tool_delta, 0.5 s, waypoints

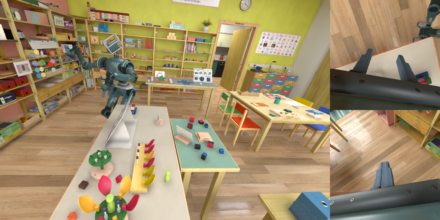R -1143 287 1709, -26 64 -72, -94 1 35, 0. L -503 476 1198, -34 93 16, 43 1 90, 56. Base. Camera 695, 4 44 90, 100 -9 0

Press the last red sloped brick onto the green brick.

R500500501 L500500500 B524491514
